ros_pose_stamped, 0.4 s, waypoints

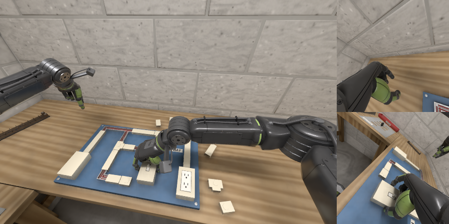R 355 132 40, -2 0 -100, 3 100 0, 35, tips 16 11 124, 26 77 125, 7 45 62, -10 43 56, -22 41 51. L 564 515 150, 0 0 -100, -76 -65 0, 22, tips 15 -21 124, 15 -73 125, 6 -43 74, -10 -40 66, -21 -39 59. Base. Camera 110 17 493, 79 13 -60, 16 -99 0
right_pose: {position: {x: 0.3550, y: 0.1320, z: 0.0398}, orientation: {x: -0.015, y: -1.000, z: -0.001, w: 0.011}}
right_gripper: {position: 0.0351}
right_thumb: {thumb_x: 0.0162, thumb_y: 0.0109, thumb_z: 0.1242}
right_index: {index_x: 0.0259, index_y: 0.0768, index_z: 0.1254}
right_middle: {middle_x: 0.0066, middle_y: 0.0452, middle_z: 0.0624}
right_ring: {ring_x: -0.0098, ring_y: 0.0429, ring_z: 0.0558}
right_little: {little_x: -0.0217, little_y: 0.0414, little_z: 0.0511}
left_pose: {position: {x: 0.5638, y: 0.5152, z: 0.1498}, orientation: {x: -0.907, y: 0.421, z: 0.000, w: 0.001}}
left_gripper: {position: 0.0218}
left_thumb: {thumb_x: 0.0148, thumb_y: -0.0212, thumb_z: 0.1243}
left_index: {index_x: 0.0151, index_y: -0.0730, index_z: 0.1251}
left_middle: {middle_x: 0.0063, middle_y: -0.0432, middle_z: 0.0741}
left_ring: {ring_x: -0.0097, ring_y: -0.0402, ring_z: 0.0657}
left_little: {little_x: -0.0212, little_y: -0.0392, little_z: 0.0593}
base: {forward: 0.0000, left: 0.0000, turn_left: 0.000}

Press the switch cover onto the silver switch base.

right_pose: {position: {x: 0.3501, y: 0.1301, z: 0.0448}, orientation: {x: -0.004, y: -1.000, z: -0.001, w: 0.012}}
right_gripper: {position: 0.0426}
right_thumb: {thumb_x: 0.0171, thumb_y: 0.0045, thumb_z: 0.1241}
right_index: {index_x: 0.0281, index_y: 0.0820, index_z: 0.1258}
right_middle: {middle_x: 0.0066, middle_y: 0.0452, middle_z: 0.0623}
right_ring: {ring_x: -0.0100, ring_y: 0.0423, ring_z: 0.0560}
right_little: {little_x: -0.0213, little_y: 0.0414, little_z: 0.0511}
left_pose: {position: {x: 0.5631, y: 0.5146, z: 0.1511}, orientation: {x: -0.907, y: 0.421, z: -0.001, w: 0.002}}
left_gripper: {position: 0.0217}
left_thumb: {thumb_x: 0.0150, thumb_y: -0.0208, thumb_z: 0.1237}
left_index: {index_x: 0.0150, index_y: -0.0734, index_z: 0.1251}
left_middle: {middle_x: 0.0063, middle_y: -0.0435, middle_z: 0.0737}
left_ring: {ring_x: -0.0097, ring_y: -0.0403, ring_z: 0.0656}
left_little: {little_x: -0.0210, little_y: -0.0392, little_z: 0.0593}
